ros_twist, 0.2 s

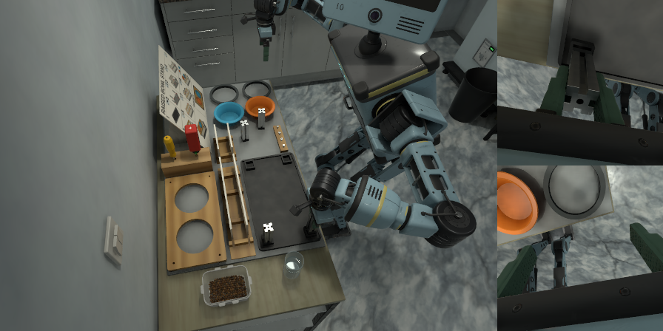R 414 -326 1054, 1 0 -100, 0 -100 0, 110. L 356 443 934, 0 0 -100, 8 -100 0, 28. Base. Camera 600 867 1858, -5 -59 -81, -99 11 -2

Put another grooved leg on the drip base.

right_twist: {linear: {x: 0.000, y: 0.000, z: 0.000}, angular: {x: 0.00, y: 0.00, z: 0.00}}
right_gripper: {position: 0.110}
left_twist: {linear: {x: 0.004, y: 0.001, z: -0.025}, angular: {x: 0.00, y: 0.00, z: 0.00}}
left_gripper: {position: 0.000}
cmd_vel: {linear: {x: 0.000, y: 0.000}, angular: {z: 0.00}}
